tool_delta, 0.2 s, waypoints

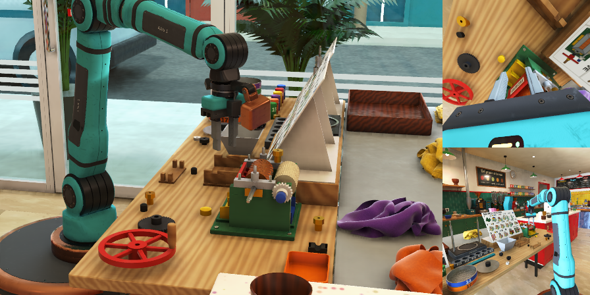R 11 466 1535, 0 100 0, 77 0 63, 38. Base. Camera 1414, 0 30 96, 100 -1 0

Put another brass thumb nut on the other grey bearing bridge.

R573429538500500405502 B500500500
